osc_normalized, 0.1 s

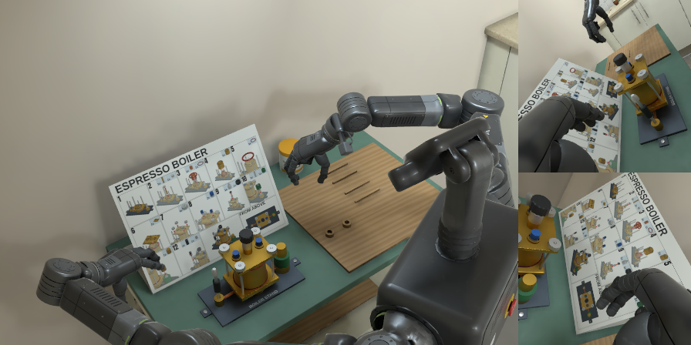R 453 -274 222, 0 0 -100, 88 48 0, 45, tips 15 17 124, 24 77 125, 6 77 125, -10 40 66, -21 39 60. L 596 193 209, -3 -28 -96, 10 95 -28, 96, tips 15 12 123, 21 -106 124, 4 -106 125, -13 -107 122, -28 -104 102. Base. Camera -147 727 1281, 45 -60 -66, -83 -56 -6

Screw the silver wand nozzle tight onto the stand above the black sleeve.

[-0.015, -0.064, -0.042, 0.000, 0.000, 0.000, 0.07, 0.000, 0.000, 0.000, 0.000, 0.000, 0.000, 0.000, 0.000, 0.000, 0.000, 0.000, 0.000, 0.000, 0.000, 0.000, -0.002, -0.003, 0.001, 0.000, 0.000, 0.000, -1.00, 0.000, 0.000, 0.000, 0.000, 0.000, 0.000, 0.000, 0.000, 0.000, 0.000, 0.000, 0.000, 0.000, 0.000, 0.000, 0.000, 0.000, 0.000]
